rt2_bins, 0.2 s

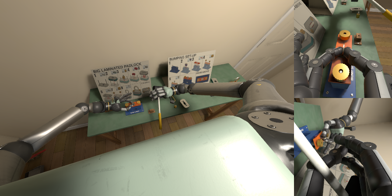R 456 -153 1028, 0 100 -1, 1 1 100, 0, tips 0 0 141, 23 -6 142, 0 10 148, -23 -4 142. L 482 -5 953, 3 -94 -34, -100 -2 -4, 0, tips 0 9 144, 23 -77 145, 0 -6 147, -23 -78 146. Base. Head -16 58. Camera 121 -20 1600, 50 -15 -85, -28 -96 0

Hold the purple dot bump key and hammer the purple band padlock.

0 133 106 126 123 127 125 255 128 129 127 128 127 128 128 128 128 128 128 127 128 128 128 128 128 128 255 128 128 128 128 127 128 128 128 128 128 127 128 128 128 128 128 128
